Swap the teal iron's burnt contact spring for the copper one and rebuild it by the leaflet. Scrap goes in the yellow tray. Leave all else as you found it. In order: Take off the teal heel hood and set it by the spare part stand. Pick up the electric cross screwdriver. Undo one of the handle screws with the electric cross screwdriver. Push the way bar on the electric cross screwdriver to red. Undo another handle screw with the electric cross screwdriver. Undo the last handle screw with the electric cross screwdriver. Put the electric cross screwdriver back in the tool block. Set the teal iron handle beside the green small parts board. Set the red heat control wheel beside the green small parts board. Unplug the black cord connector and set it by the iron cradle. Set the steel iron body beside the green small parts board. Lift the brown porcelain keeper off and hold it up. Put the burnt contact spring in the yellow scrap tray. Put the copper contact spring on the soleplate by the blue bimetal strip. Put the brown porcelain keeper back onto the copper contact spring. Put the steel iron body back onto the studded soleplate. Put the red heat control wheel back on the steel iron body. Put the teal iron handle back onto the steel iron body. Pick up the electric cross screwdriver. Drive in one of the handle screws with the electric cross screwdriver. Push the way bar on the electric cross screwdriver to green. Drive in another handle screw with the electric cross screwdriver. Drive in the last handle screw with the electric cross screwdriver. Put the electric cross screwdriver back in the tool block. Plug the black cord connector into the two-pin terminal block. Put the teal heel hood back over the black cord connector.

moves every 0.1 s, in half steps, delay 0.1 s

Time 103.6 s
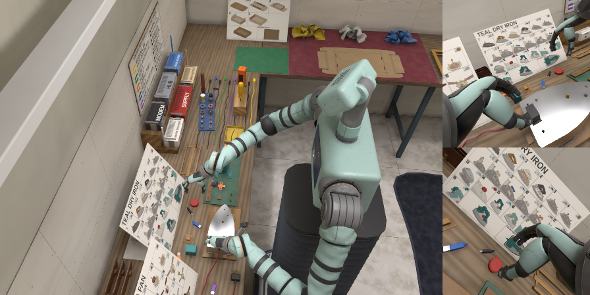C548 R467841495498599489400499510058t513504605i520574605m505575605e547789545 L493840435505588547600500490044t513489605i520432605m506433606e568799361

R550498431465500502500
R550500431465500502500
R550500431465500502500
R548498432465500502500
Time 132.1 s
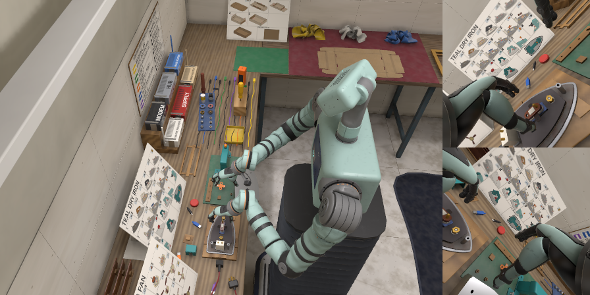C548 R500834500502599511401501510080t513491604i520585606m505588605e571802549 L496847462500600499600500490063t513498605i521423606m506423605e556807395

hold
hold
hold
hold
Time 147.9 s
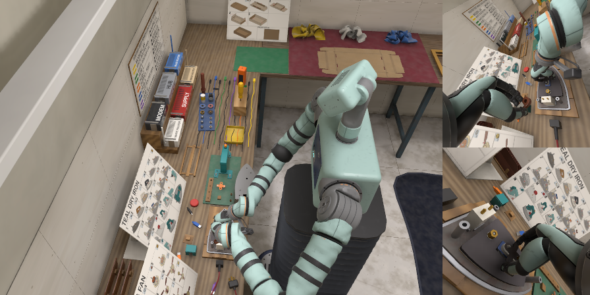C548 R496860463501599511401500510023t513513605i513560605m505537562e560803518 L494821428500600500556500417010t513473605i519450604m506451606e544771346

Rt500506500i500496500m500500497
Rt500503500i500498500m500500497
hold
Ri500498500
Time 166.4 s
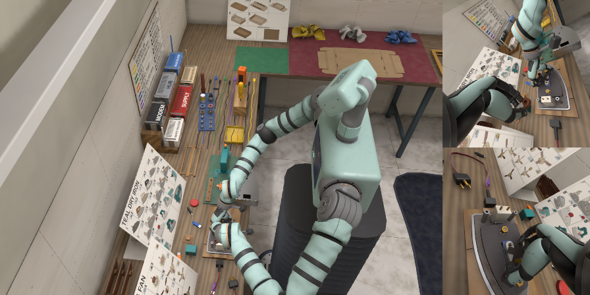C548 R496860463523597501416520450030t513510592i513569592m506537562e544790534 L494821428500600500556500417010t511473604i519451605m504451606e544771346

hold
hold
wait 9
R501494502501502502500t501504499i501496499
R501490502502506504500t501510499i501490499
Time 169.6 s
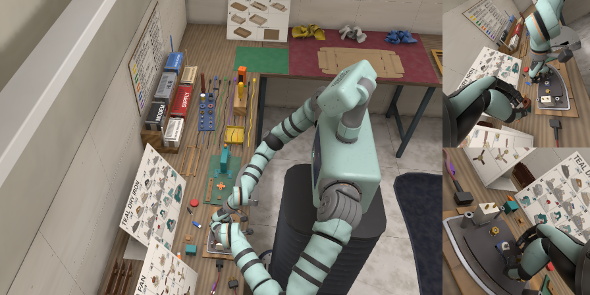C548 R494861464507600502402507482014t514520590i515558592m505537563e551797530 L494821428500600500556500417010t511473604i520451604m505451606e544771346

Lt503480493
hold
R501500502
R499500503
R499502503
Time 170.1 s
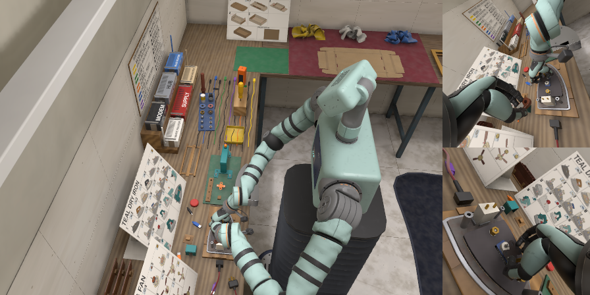C548 R494861464507600502402507482014t514520590i515558592m505537563e551797530 L494821428500600500556500417010t512474605i520451604m505451606e544771346

R501504502
hold
hold
hold
Rt501504502i500495500
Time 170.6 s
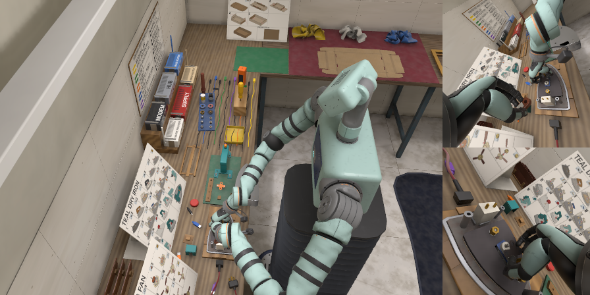C548 R494861464507600502402507482014t514521589i515558592m505537563e551797529 L494821428500600500556500417010t512474605i520451604m505451606e544771346

Rt501504501
Ri500495500
Ri501495500
Rt500499501i500498499m500500499
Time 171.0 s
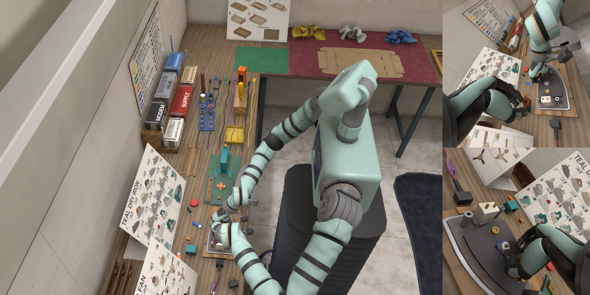C548 R494861464507600502402507482010t514523589i515554592m505536563e551797529 L494821428500600500556500417010t512474605i520451605m505451606e544771346

Rt500501500i501497498m500500497
Ri500498498
Rt500502500i500497499m500500497
Rm500500497
hold
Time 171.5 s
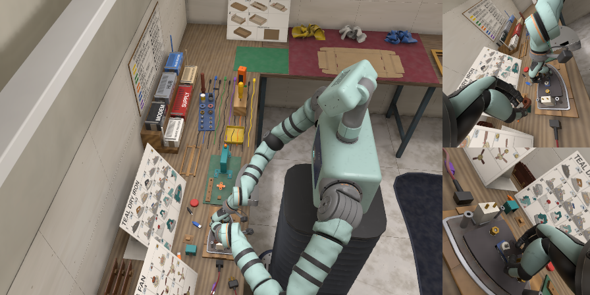C548 R494861464507600502402507482009t514523589i515553591m505537560e551797529 L494821428500600500556500417010t512474605i520451605m505451606e544771346

hold
Rt500502500m500500498
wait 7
R501502502
R501500502
hold
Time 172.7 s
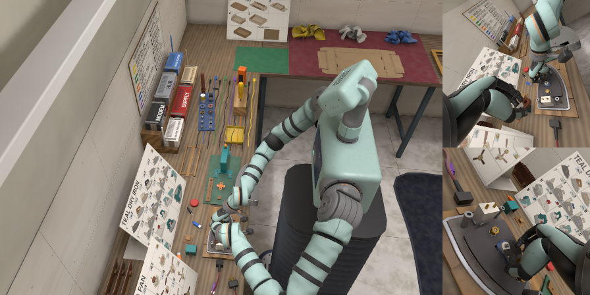C548 R494861464507600502402507482009t514524590i515553592m505537556e551797530 L494821428500600500556500417010t512474605i520451604m505451606e544771346

hold
hold
R502500504
R502498504
R501496502
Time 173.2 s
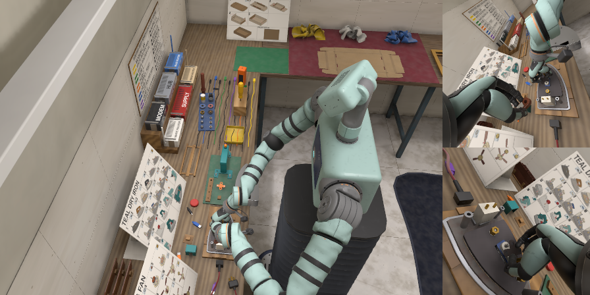C548 R494861464507600502402507482008t514524590i515553592m505537556e551797530 L494821428500600500556500417010t512474605i520451605m505451606e544771346

R503492501i501496499
R503490501t500502500
R504494503i500497499
Ri500497499
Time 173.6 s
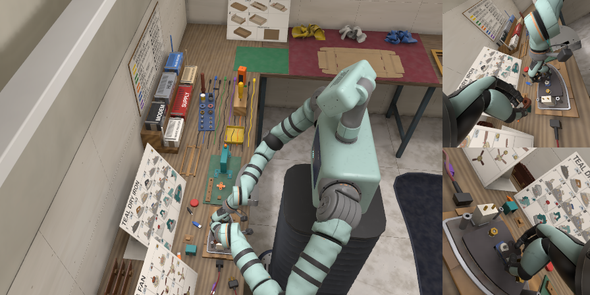C548 R494860464507600502402507482005t514526590i515551591m505537556e551797530 L493821428500600500556500417010t512474605i520451605m505451606e544771346

Rt500501500i500496499
hold
hold
hold
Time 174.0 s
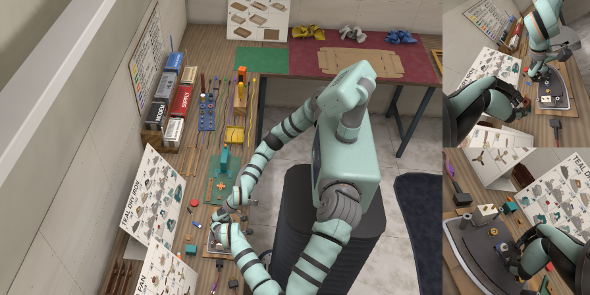C548 R494860464507600502402507482004t515527590i515551592m505537556e551797530 L493821428500600500556500417010t512474605i520451605m505451606e544771346

hold
hold
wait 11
Li498510496m500509496
hold
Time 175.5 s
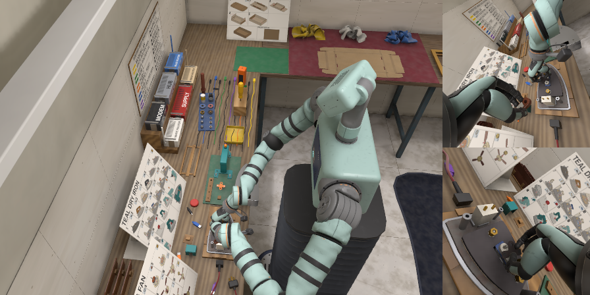C548 R494860464507600502402507482004t515527590i515551592m505537556e551797530 L494821428500600500556500417010t512474605i520451604m505451606e544771346

hold
hold
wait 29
Li498509497
hold
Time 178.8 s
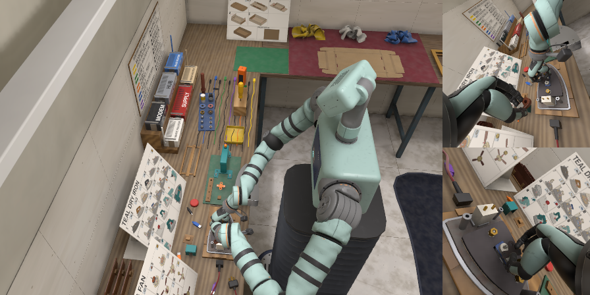C548 R494860464507600502402507482004t515527590i515551592m505537556e551797530 L494821428500600500556500417010t512473605i519451604m506451606e544771346

hold
hold
hold
hold
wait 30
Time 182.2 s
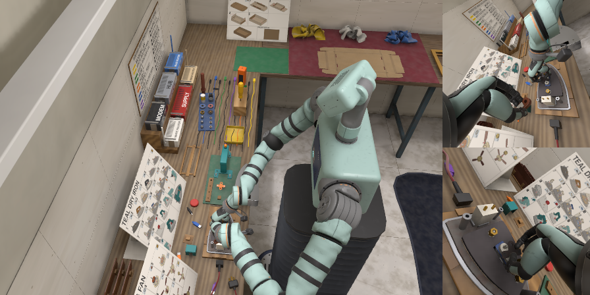C548 R494860464507600502402507482004t515527590i515551592m505537556e551797530 L494821428500600500556500417010t512473605i519451605m506451606e544771346

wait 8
Lt501480493i500509497
hold
hold
hold
hold
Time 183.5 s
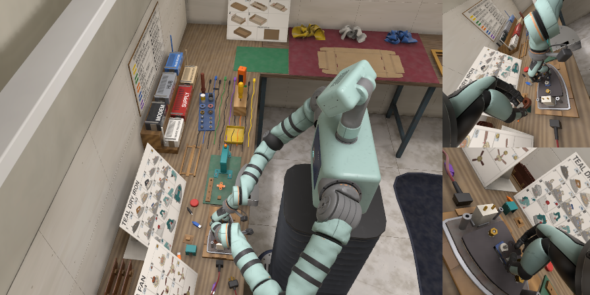C548 R494860464507600502402507482004t515527590i515551592m505537556e551797530 L494821428500600500556500417010t512473605i520451605m506450606e544771346

hold
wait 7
Rt500499500i500499499m500500501
Rt500496500i500504499m500500504
Rt499494501i499507500m500500505
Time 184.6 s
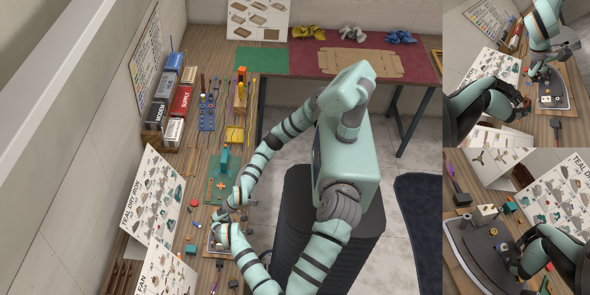C548 R494860464507600502402507482006t514526590i515552592m505536557e551797530 L494821428500600500556500417010t512473605i520451605m506450606e544771346

Rt499494501i499507500m500500505 Lt503480493
hold
Rt500498500
hold
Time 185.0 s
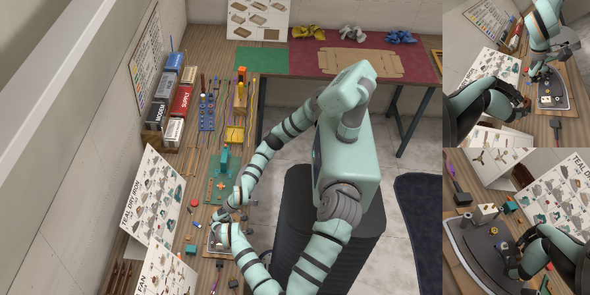C548 R494860464507600502402507482015t514520590i514559592m505536562e551797530 L494821428500600500556500417010t512473605i520451605m506450606e544771346

hold
R503498501501498493500
R503500501502498486500
R504500503502498490500
R506500503
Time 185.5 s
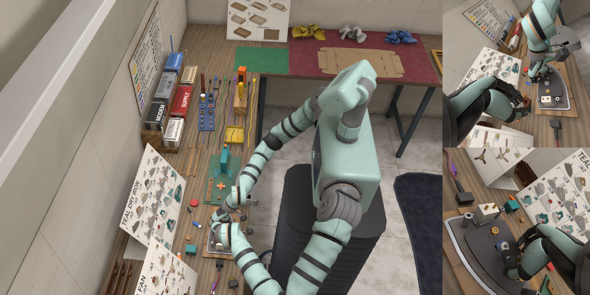C548 R494860464513599502403513481015t514520590i514559592m505536562e550796529 L494821428500600500556500417010t512473605i520451605m506450606e544771346

R508498503
R508498503
R505498502498500496500
R504498503497500490500
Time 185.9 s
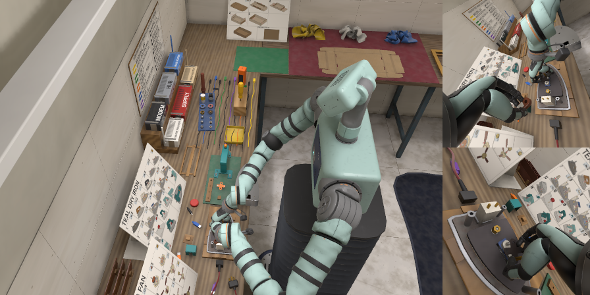C548 R496860464514599503403514481015t514520590i514559592m505536562e550796530 L494821428500600500556500417010t512473605i520451605m506450606e544771346

R501498502498502488500
R501498502495502487500i500499500
R501498502495500487500
R499498503497500486500
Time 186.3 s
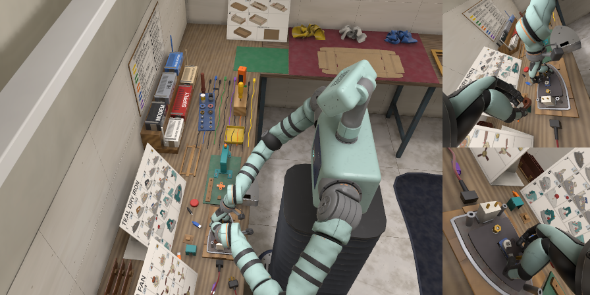C548 R496861464524597500405523481015t514520590i514559592m505536562e549795529 L494821428500600500556500417010t512473605i520451605m506450606e544771346

R499498503496500484500
R501496502495500487500e487488496
R503496501496502493500
hold
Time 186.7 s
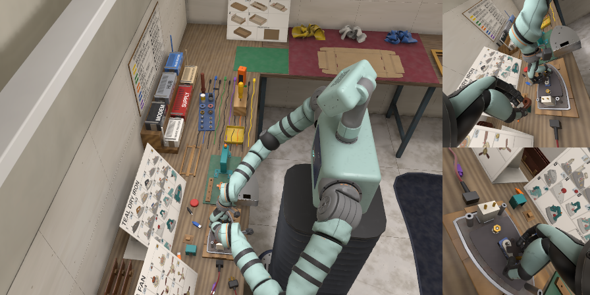C548 R496861464533594498407532480015t514520590i514559592m505536562e546794528 L494821428500600500556500417010t512473605i520451605m506450606e544771346

hold
hold
Ri500499499
hold
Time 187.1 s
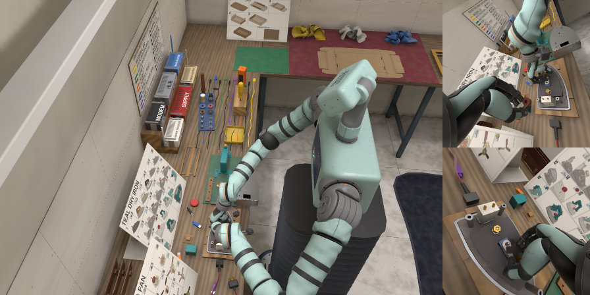C548 R496861464534594497407533481015t514520590i514559592m505536562e546793528 L494821428500600500556500417010t512473605i520451605m506450606e544771346

hold
Lt504480493i498509496
hold
R501498502501498497500
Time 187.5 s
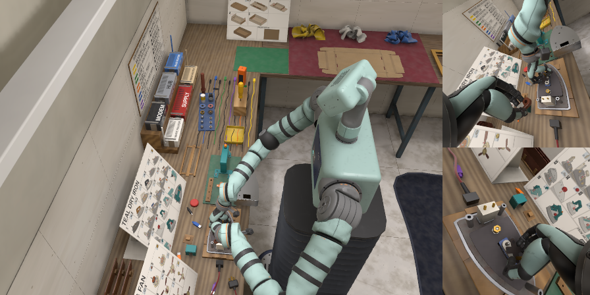C548 R496861464534594497407533481015t514520590i514559591m505536562e546793528 L494821428500600500556500417010t513473605i520451605m506450606e544771346

R501496502503498492500
R501496502502500490500
hold
Ri500500501
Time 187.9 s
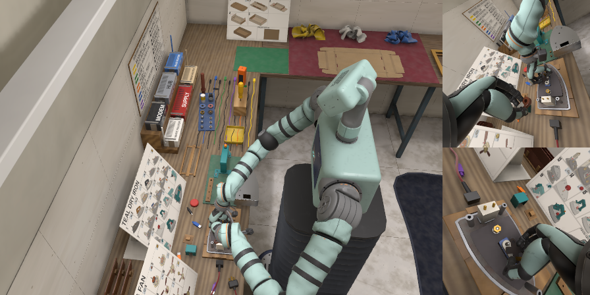C548 R496861464539592498410538481015t514520590i514558591m505536562e545792526 L494821428500600500556500417010t514473605i520450605m506450606e544771346

hold
hold
Lt501481493i498510496
Rt501504500
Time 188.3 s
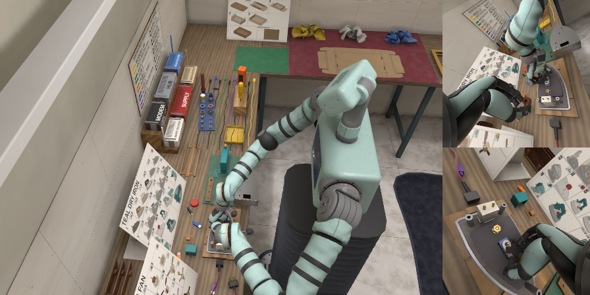C548 R496861464539592498410538481015t514520590i514559592m505536562e545792526 L494821428500600500556500417010t514473605i520450605m506450606e544771346

Rt501505500
hold
hold
hold
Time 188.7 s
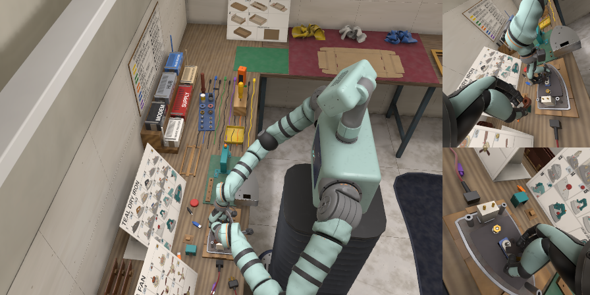C548 R496861464539592498410538481011t515524590i514559592m505536562e545792526 L494821428500600500556500417010t513473605i520450605m506450606e544771346

Rt500501500
Rt500502500
hold
Rt499499499i500497499
Rm500500498
Rm500500497
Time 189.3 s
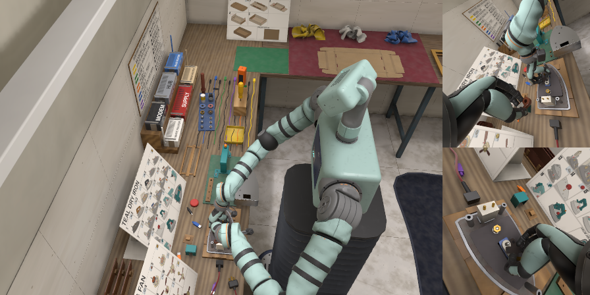C548 R496861464539592498409538481009t515525590i514558592m505536562e545792526 L494821428500600500556500417010t513473605i520450605m506450606e544771346

hold
Rt500501500i500497499m500500498
Rm500500498
hold
hold
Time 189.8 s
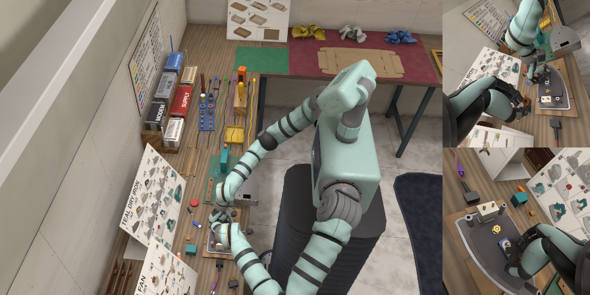C548 R496861464539592498410538481009t514525590i514557591m505536558e545792526 L494821428500600500556500417010t513473605i520450605m506450606e544771346

hold
Rm500500499
Rt500501500
hold
Rm500501499
hold
R504496503501500506500
R504494503502500512500
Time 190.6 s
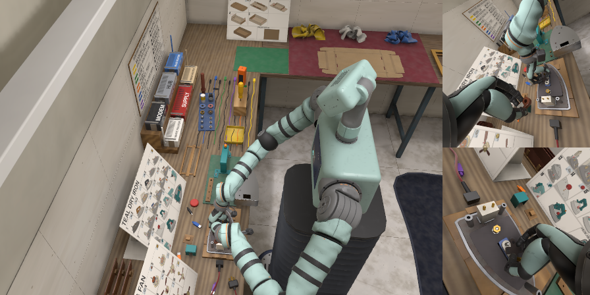C548 R495860464537593499409536481010t514525590i514557591m505537556e545793526 L494821428500600500556500417010t513473605i520450605m506450606e544771346

R503494501504500516500
R504494500504500516500
R505494502503500519500t500502499i500497499
R504496503503500519500
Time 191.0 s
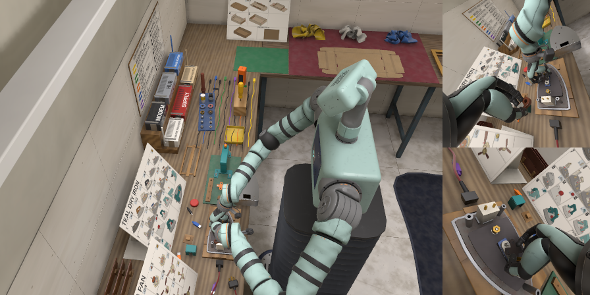C548 R495860464525597501405525482009t514525590i514557591m505537556e548794528 L494821428500600500556500417010t513473605i520450605m506450606e544771346

R504496503503500519500
R504494503503500519500t500501500
R504494503503500519500
R503496501503500519500
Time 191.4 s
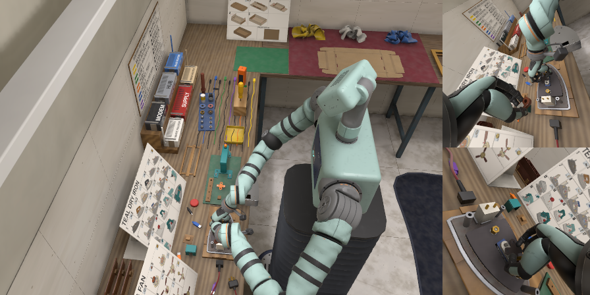C548 R495859464511599504402512482009t515525590i514556591m505537556e550796530 L494821428500600500556500417010t513473605i520450605m506450606e544771346

R504496503502500517500
R504494503501500515500
hold
hold
